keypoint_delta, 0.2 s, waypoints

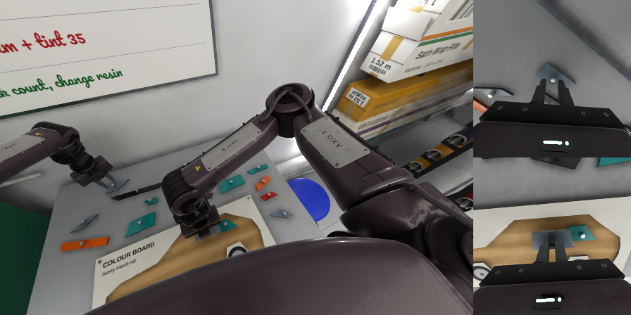R -105 591 140, 0 100 0, 91 0 41, 11. L -542 607 329, 0 100 0, 60 0 80, 24. Base. Camera 645, 0 79 61, 100 0 0

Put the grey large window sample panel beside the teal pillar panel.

R500519499510499504490499496 L500511503501501498499501499 B500500500
